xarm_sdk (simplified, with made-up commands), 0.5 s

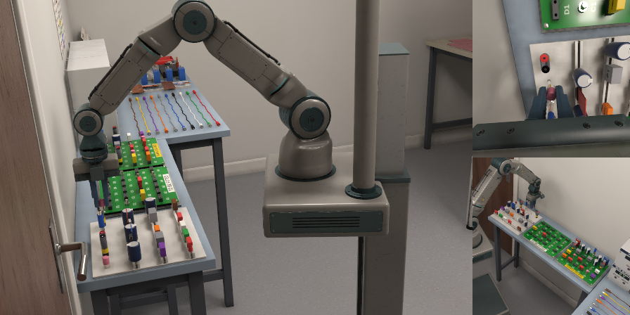R 591 138 97, 1 0 -100, -95 -32 -1, 14. Base. Camera 104 1454 725, 9 -93 -36, -100 -7 -6
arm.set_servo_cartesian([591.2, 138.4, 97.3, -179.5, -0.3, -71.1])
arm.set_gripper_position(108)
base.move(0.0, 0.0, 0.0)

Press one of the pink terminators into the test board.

arm.set_servo_cartesian([572.4, 18.4, 116.0, -179.7, -0.2, -71.2])
arm.set_gripper_position(0)
base.move(-0.1, 0.0, 0.0)
